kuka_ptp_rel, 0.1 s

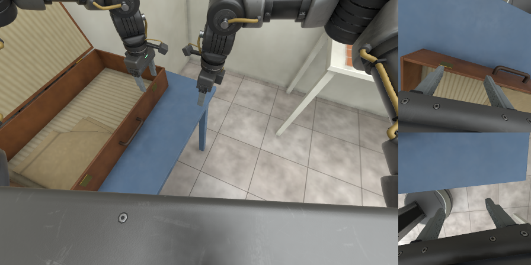R joints 103 4 -103 89 -70 12 101, 530 5 177, 4 14 -99, 97 -26 0, 80. L joints 109 22 -117 86 -72 19 47, 587 222 177, 0 1 -100, -97 25 0, 80. Torso joints 692. Base. Head 3 60. Camera 117 3 611, 50 3 -87, 5 -100 0

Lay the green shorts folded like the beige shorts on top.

R: PTP_REL {A1 0.01, A2 0.07, A3 0.03, A4 0.14, A5 0.00, A6 -0.04, A7 0.07}
L: PTP_REL {A1 0.03, A2 0.00, A3 0.03, A4 0.10, A5 -0.02, A6 -0.03, A7 0.09}
SET_base({forward -0.1, left 0.0, turn_left 3.35})
